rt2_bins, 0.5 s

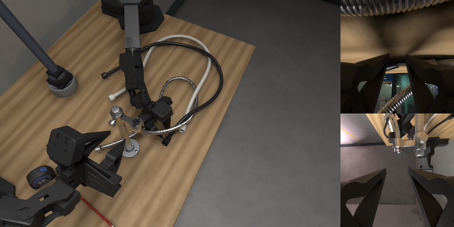R 410 -177 305, 4 92 -38, -100 4 -3, 38. L 433 -4 17, 58 -18 -79, 31 95 2, 27. Camera 602 -308 781, -21 44 -87, 89 46 1

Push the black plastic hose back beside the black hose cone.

0 128 128 128 128 128 128 110 141 121 128 128 130 145 150
